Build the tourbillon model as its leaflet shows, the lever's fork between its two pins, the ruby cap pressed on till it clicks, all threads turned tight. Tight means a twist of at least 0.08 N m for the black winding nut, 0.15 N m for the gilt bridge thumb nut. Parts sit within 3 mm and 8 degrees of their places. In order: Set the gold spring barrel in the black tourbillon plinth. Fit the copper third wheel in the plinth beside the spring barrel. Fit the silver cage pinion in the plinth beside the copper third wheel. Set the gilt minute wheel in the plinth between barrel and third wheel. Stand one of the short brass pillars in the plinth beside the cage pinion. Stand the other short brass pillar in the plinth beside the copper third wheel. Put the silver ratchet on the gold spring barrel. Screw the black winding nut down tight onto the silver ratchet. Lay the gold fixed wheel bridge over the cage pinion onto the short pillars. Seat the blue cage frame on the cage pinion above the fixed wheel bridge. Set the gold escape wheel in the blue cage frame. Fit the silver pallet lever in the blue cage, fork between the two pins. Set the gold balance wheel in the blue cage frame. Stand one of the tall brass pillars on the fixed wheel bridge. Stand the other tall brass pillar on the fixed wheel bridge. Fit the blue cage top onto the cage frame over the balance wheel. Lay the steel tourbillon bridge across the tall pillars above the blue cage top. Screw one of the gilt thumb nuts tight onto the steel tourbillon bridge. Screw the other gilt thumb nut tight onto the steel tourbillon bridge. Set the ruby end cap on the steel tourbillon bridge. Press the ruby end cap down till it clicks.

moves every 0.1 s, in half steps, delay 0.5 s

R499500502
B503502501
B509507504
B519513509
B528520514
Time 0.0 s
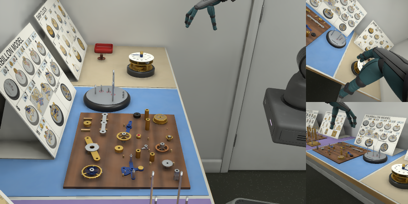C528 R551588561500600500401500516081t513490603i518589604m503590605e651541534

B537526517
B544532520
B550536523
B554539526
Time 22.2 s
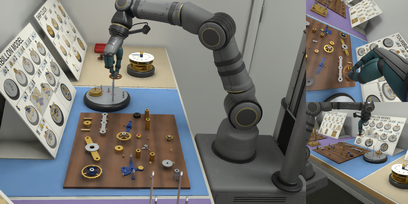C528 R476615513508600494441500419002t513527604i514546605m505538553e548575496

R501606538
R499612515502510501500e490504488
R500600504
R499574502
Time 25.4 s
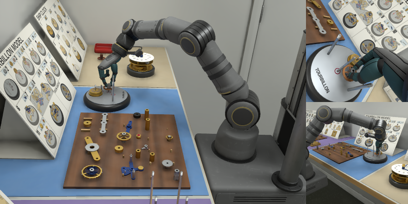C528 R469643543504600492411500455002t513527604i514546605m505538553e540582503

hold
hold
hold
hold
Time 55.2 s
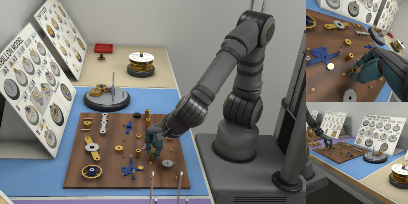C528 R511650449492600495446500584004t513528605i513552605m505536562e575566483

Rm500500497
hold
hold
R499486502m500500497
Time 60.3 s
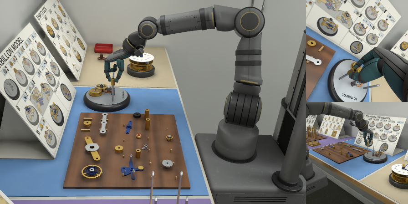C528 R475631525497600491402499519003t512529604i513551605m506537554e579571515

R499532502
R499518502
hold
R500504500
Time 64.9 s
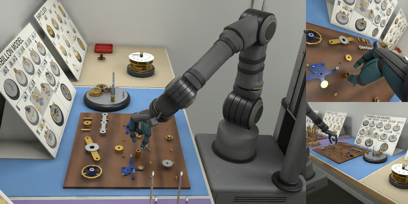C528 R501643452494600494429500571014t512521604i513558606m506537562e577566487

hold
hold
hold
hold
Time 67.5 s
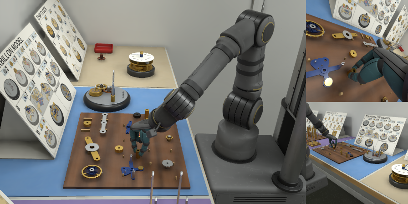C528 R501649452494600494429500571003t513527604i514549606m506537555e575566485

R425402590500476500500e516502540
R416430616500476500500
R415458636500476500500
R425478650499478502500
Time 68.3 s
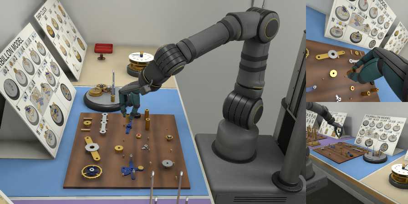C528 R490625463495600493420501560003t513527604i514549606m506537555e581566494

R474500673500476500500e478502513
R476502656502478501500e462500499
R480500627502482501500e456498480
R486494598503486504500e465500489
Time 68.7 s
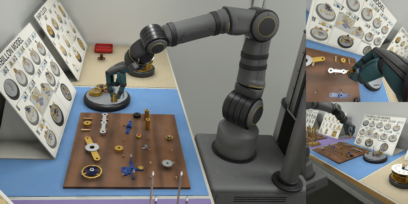C528 R480622487496600492413501550003t513527604i514549606m506537555e582566497

R489492580503490504500e480506526
R489494571501490503500e490512560
R487500579502490501500e492522586
R484504602500486500500e484534606
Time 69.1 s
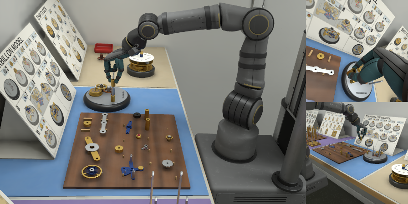C528 R476623516498600491407502537003t513527604i514549606m506537555e578567499

R485508618501484498500e481546612
R494512618501482498500
R501516595501484498500
R505518561
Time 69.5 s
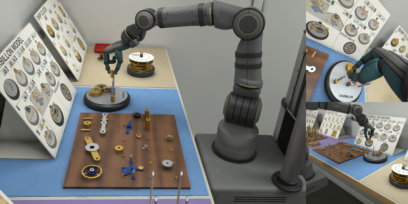C528 R474622527497600491405500531003t513527604i514549606m506537555e575567502

R504518531500494500500
hold
hold
R499502502
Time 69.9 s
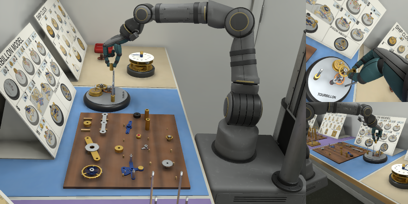C528 R472622545498600491402500522003t513527604i514549606m506537555e572575521

hold
hold
hold
R500500500502500501500
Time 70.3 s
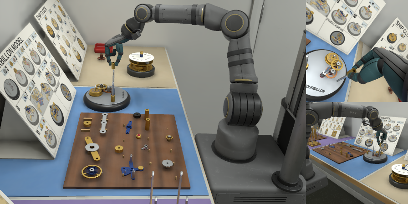C528 R473625551499600491402500518003t513527604i514549606m506537555e572577525

R502500501503500504500
R502502501
R502504501503500504500
R500508500
R500508500
R498508499
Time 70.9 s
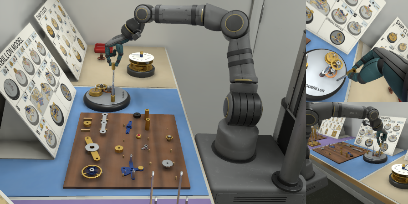C528 R473625551499600491402500518003t513527604i514549606m506537555e573577525

R500508500
R500508500
hold
hold
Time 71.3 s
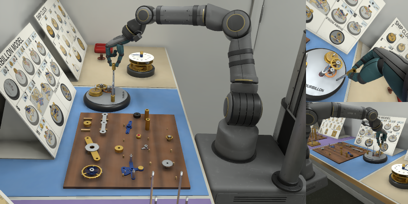C528 R473626551497600493402498518003t513527604i514549606m506537555e574577524

hold
hold
R498510499
R498522499
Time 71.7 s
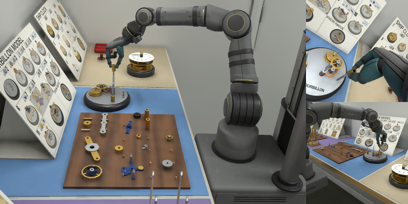C528 R473627551497600493402498518003t513527604i514549606m506537555e574577524

R498538499
R500550500
R500554500
R500556500
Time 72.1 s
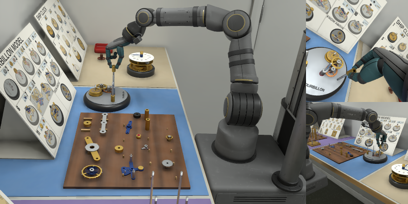C528 R473628551497600493402498518003t513527604i514549606m506537555e574577525

R498556499
R500556500
R500546500
R500532500
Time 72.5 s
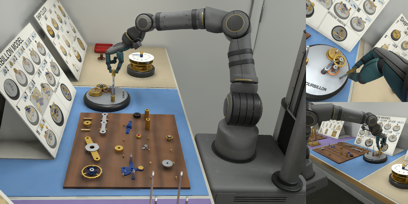C528 R473634551497600493402498518003t513527604i514549606m506537555e574578526

R498518499
hold
hold
hold
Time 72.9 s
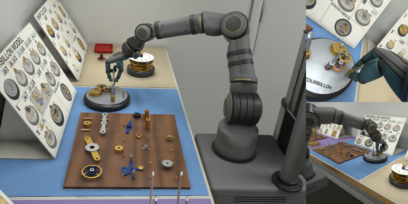C528 R473643551497600493402498518003t513527604i514549606m506537555e573579528

Rt502506499i501493498m500500499
Rt500502499i500498499m500500499
R500498500t500499500i500501500m500500501
R500496500i500501500m500500501
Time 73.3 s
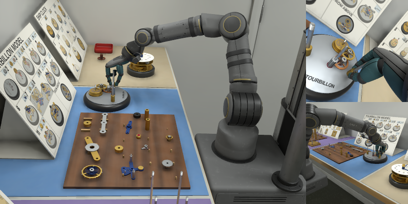C528 R473645551497600493402498518003t513527604i514549606m506537555e573580528

R500488500t500498500i500502500
R500476500t500498500i500502500
R499454502t500495500i500507500m500500501
R497432496i499507499m500500502
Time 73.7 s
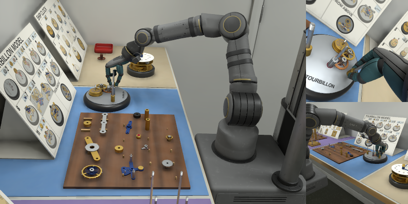C528 R473645551497600493402498518005t513526605i513550606m506537554e573580528

R494416477500508500500t500498500i499505499
R492412449500516500500m500500502
R506432409498522499500t500501500
R523458379498524499500i500499500m500500502
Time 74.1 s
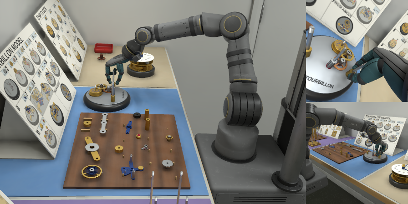C528 R473643551497600493402498518008t513524605i513552606m506537555e573579528

R534486376498522499500i500499500
R535504388499520497500m499500502e534466398
R533514400497518496500e542486449
R535512397497518496500m500500502e553496484
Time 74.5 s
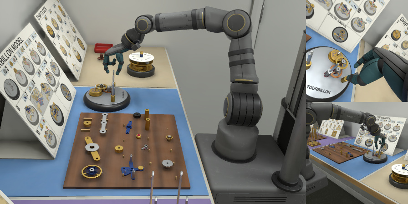C528 R472631547496600493403498523014t513521605i513557605m506537558e574576523

R541502380498520499500m500500502e560502492
R545498359500524500500e560502492
R549496347500526500500m500500502
R552496342500528500500m500500501
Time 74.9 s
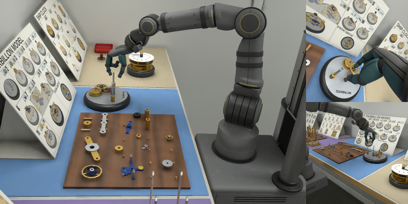C528 R478628527495600493406498535013t513522605i513557605m505537560e579567503

R552498342501528498500
R552498340501528498500
R552500340498526499500
R552500340498526499500
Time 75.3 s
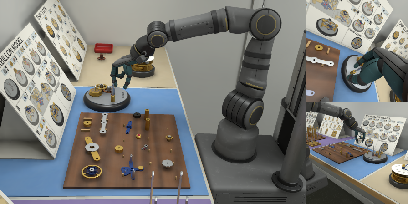C528 R485628507495600493411499546013t513522605i513557605m505537562e588567501

R552500340498526499500
R558500343498526499500
R569502351498528499500
R587512369496528498500
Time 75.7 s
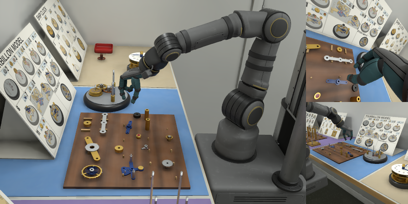C528 R492628486494600494418498558013t513522605i513557605m505537562e591567499

R606528390496528498500
R603548418498528499500
R586566445499524497500
R556572470499520497500
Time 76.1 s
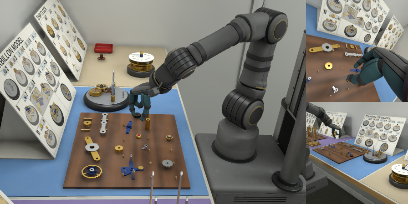C528 R502628459493600495429498570013t513522605i513557605m505537562e586566493

R530566486499514497500
R513548496
hold
R499512502498502499500
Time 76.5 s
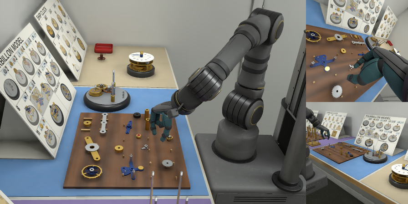C528 R516632445492600495439499579013t513522605i513557605m505537562e583566489

hold
hold
hold
hold
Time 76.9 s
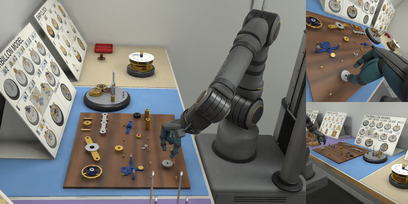C528 R521643442492600495445500583013t513522605i513557605m505537562e579566485

hold
hold
hold
hold
R498510504t500495500i500505500
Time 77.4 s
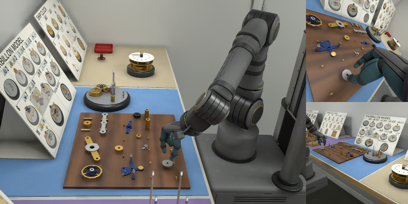C528 R521643442493600495445500584013t513522605i513557605m505537562e579566485

R500522504t500491500i500509500
R498536504
R499542502
R499536502
R500526500
R499514502
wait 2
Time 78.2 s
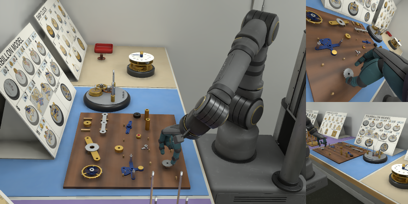C528 R521646442493600495445500584024t513514605i513565605m505537562e579566484

hold
hold
Rt500507500i500495500
hold
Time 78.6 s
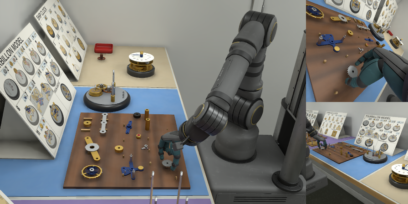C528 R521651442493600495445500584026t513513605i513566605m505537562e577566482

Ri500495500
Rt500505500i500495500
Rt500505500i500495500
Rt500505500i500495500
Rt500503499i500497499
Rt500507498i501493498m500500498
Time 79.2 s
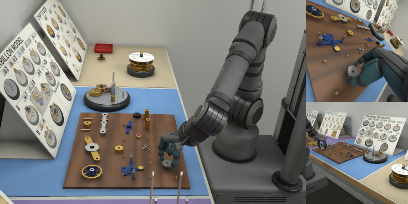C528 R521651442493600495445500584018t513518605i513562605m505537562e577566482

Rt501511497i502489497m500500497
hold
Rt501511497m500500497
hold
Ri501489497m500500497
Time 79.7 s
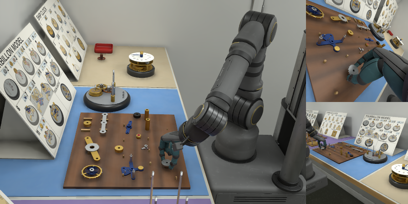C528 R521651442493600495445500584015t513521605i512559606m505537562e577566482

hold
hold
R499488502i501489498m500500498
R499472502
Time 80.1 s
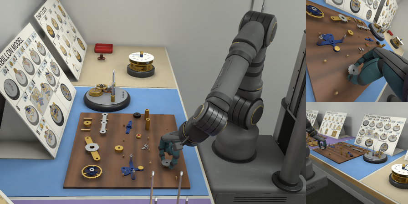C528 R521651442493600495445500584013t513522604i513558605m505537558e577566482

R496446503500498500500
R487426509500494500500m500500498
R460416526500490500500
R430418549500484500500
R406438573500482500500
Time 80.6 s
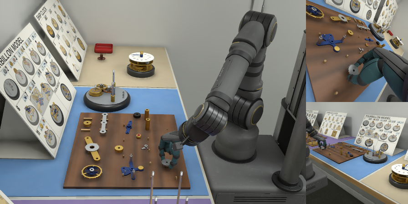C528 R521650442493600495445500584013t513522604i513558605m505537555e577566483

R395462595502480501500
R399482614502480501500e512502529
R407492630502480501500
R414496638500480500500
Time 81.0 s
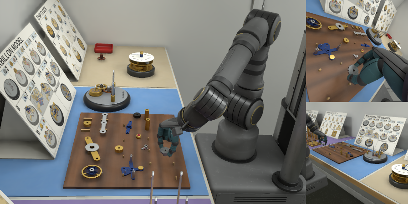C528 R518640444493600495443500582013t513522604i513558605m505537553e580566486

R419498641499480502500
R418500642499480502500
R418500642501480503500
R418500642501480503500
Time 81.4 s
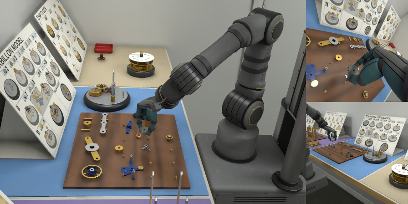C528 R501633460494600494433500575013t513522604i513558605m505537553e583566491

R418502642501480503500
R418500642499480502500
R418500642502480501500
R418500642501480503500
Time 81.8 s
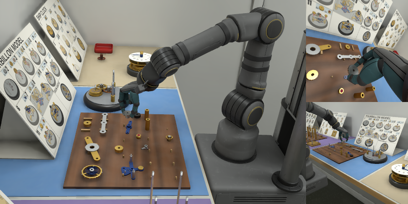C528 R490633479495600493427501568013t513522604i513558605m505537553e584566493

R418498642503480504500
R420498639503482504500
R425500633501482503500
R443506617501484503500
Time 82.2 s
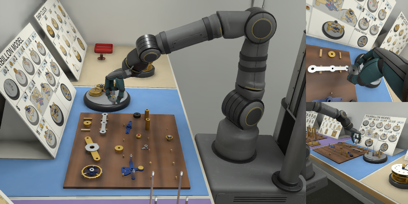C528 R476633503496600492419502558013t513522604i513558606m505537553e576566491

R460510596499484502500
R476516564
R488518537499492502500
R494514515
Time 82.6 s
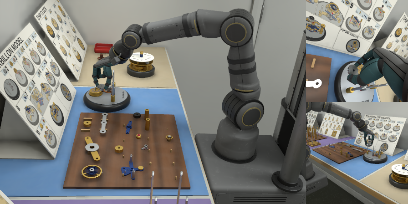C528 R464633524497600493413501550013t513522604i513558606m505537553e560569489

hold
hold
hold
hold
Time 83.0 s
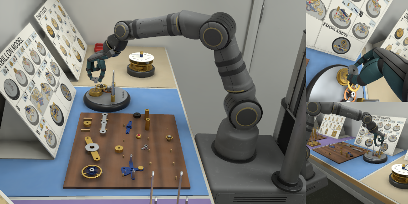C528 R458635536497600492410501544013t513522604i513558606m505537553e551573493

hold
hold
R500500500
hold
hold
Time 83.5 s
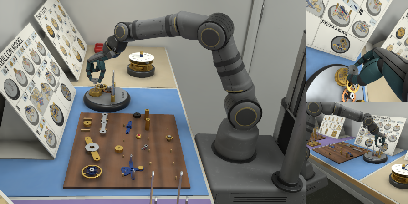C528 R458636537496600492410500543013t513522604i513558606m505537553e551573494

R500500500
R501502498
R503506499
R502508501
R500508500
R499508502t502510498i501489497m500501499
R500508500
R500510500
hold
R500506500
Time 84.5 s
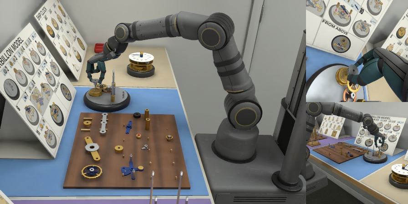C528 R459637537496600492410500543013t513522604i513558606m505537553e551573494

hold
hold
hold
hold
